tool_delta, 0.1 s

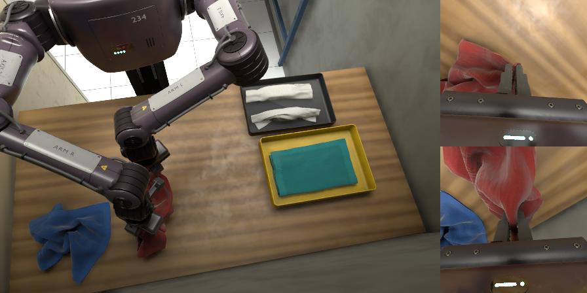R -183 886 67, -5 99 -16, 90 -2 -43, 10. L -171 904 242, 0 100 1, 74 -1 68, 4. Base. Camera 1012, 3 94 33, 100 -3 0

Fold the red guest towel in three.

R500500505500500500495 L500500504500500500496 B500500500
